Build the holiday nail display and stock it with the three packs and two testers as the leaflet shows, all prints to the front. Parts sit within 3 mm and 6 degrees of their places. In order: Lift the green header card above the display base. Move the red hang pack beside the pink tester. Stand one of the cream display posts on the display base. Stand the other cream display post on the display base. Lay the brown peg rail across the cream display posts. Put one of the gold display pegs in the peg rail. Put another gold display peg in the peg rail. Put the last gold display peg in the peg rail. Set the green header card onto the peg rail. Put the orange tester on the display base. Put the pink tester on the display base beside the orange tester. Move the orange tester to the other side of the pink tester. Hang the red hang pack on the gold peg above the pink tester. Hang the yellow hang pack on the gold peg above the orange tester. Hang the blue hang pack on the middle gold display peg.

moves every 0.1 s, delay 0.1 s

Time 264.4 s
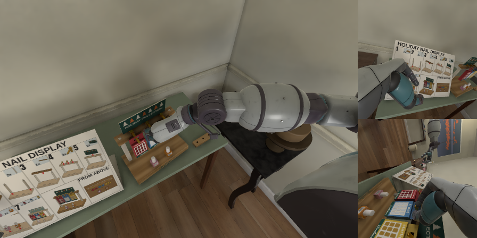C550 R479626341453571553421493440005t522540653i524576654m508554591e635579321 L376637254566564539550501413015t522467653i523416655m509446593e399590107

Rm500500501
hold
R502499497
R506498492
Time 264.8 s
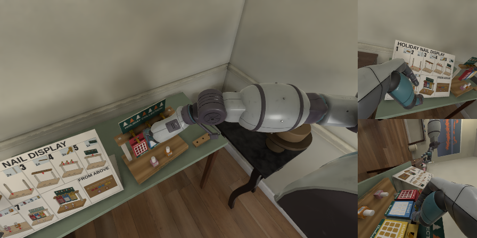C550 R479626341453571553421493440008t521538653i524578654m509554593e635579321 L376637254566564539550501413015t522467653i523416655m509446593e399590107

R509492488
R510484487
R508476489
R506472492
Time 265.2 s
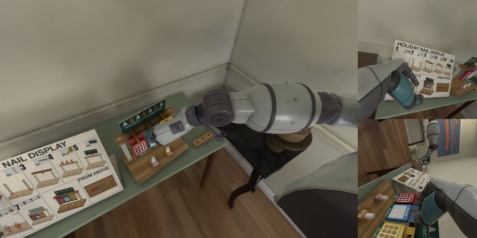C550 R482621337453571553421493440008t521538653i524578654m509554593e638576318 L376637254566564539550501413015t522467653i523416655m509446593e399590107

R496474504
R482479521
R476487528
R479494525499500500500
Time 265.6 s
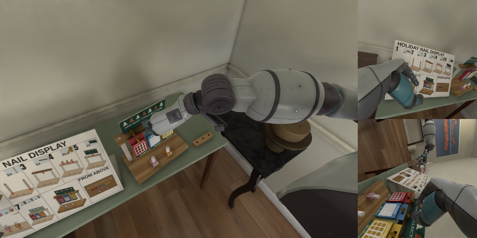C549 R478611341453571553421493439008t521538653i524578654m509554593e637573322 L376637254566564539550501413015t522467653i523416655m509446593e399590108

R488498515
R496499505
hold
hold
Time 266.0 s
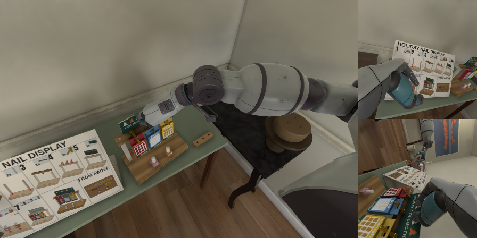C550 R474610346453571552421492439008t521538653i524578654m509554593e631576326 L376637254566564539550501413015t522467653i523416655m509446593e399589107

hold
hold
hold
R500500501
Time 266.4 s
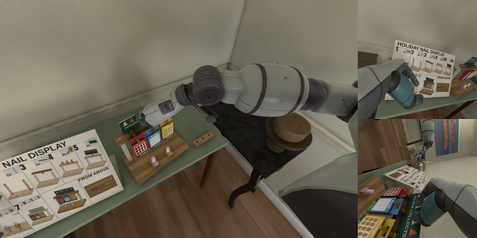C550 R474610346453571552421492440008t521538653i524578654m509554593e631576326 L376637254566564539550501413015t522467653i523416655m509446593e399589107

R497500505
R493500509
R493500509
R495500507
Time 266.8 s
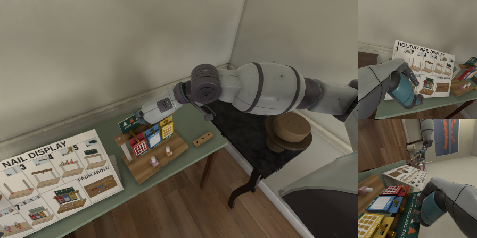C550 R472610349453571552421492439008t521538653i524578654m509554593e629577327 L376637254566564539550501413015t522467653i523416655m509446593e399590107

R496500505
R496500505e496498504
R496500505
R496500505
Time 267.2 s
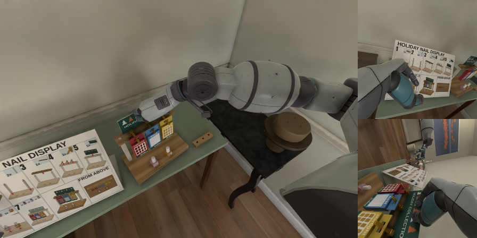C550 R471610351453571552421492440008t521538653i524578654m509554593e627577329 L376637254566564539550501413015t522467653i523416655m509446593e399590108

R496501505
R496500505
R496500505
R496500505
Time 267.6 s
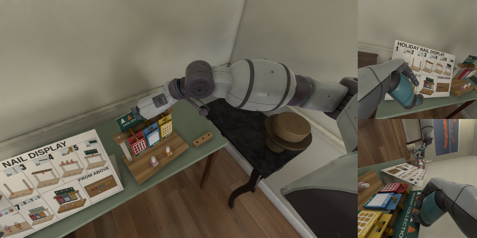C550 R469610353453571552421492439008t521538653i524578654m509554593e625577330 L376637254566564539550501413015t522467653i523416655m509446593e399590107

R496500505
R496500505
R496500505
R496500506
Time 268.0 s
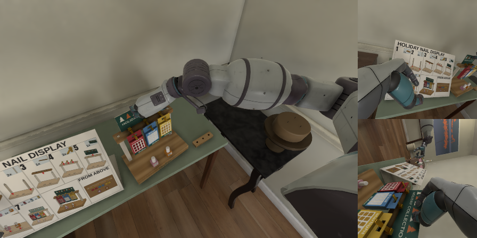C550 R467610355453571552421492440008t521538653i524578654m509554593e623578332 L376637254566564539550501413015t522467653i523416655m509446593e399590107

R496500506
R496500505
R496500505
R497500505
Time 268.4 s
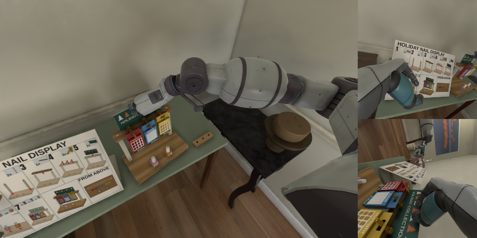C550 R466610358453571552421492440008t522538653i524578654m509554593e621579333 L376637254566565539550501413015t522467653i523416655m509446593e399590107

R498500503
hold
hold
R501501499
R502501497t498500501
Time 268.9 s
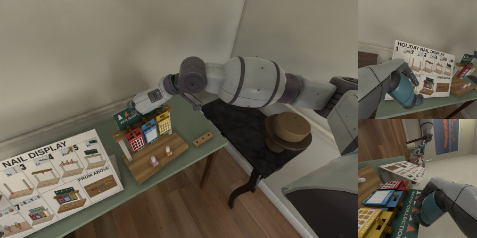C550 R465610359453571552421492440007t522538653i524578654m509554593e620579334 L376637254566564539550501413015t522467653i523416655m509446593e399590108

R503500496
R503500496
R503500496
R503500496
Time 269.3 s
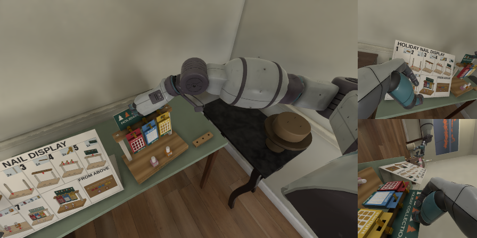C550 R466610357453571553421492440007t521538654i524578654m509554593e622579333 L376637254566564539550501413015t522467653i523416655m509446593e399590107

R503500496t500500499
R503500496t501500499
R502500497
R501500498
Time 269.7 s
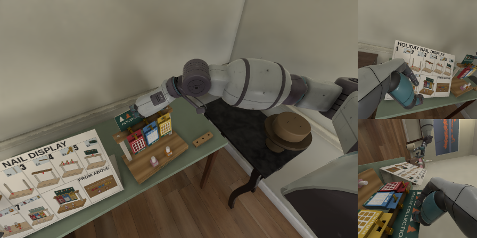C550 R467610355453571552421492440007t521538653i524578654m509554593e623578332 L376637254566564539550501413015t522467653i523416655m509446593e399590107

R501500499
R501500499
R501500498
R501501498
